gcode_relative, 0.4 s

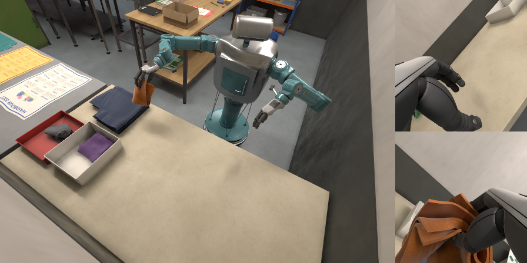R 739 -305 1043, 61 -7 -79, 78 -10 62, 11, tips 14 37 123, 21 63 125, 4 62 125. L 559 304 1001, 25 -7 -97, -93 25 -26, 60, tips 15 -10 125, 21 -84 125, 4 -84 125. Base. Camera 1263 333 1684, -55 -29 -79, -55 84 7

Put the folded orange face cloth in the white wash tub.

T1 G91 G1 X0.7 Y-0.2 Z0.1 A0.0 B0.0 C0.0 S0.3
T2 G91 G1 X0.0 Y0.0 Z0.0 A0.0 B0.0 C0.0 S59.9
M100 (base) 46.8 -27.0 1.3
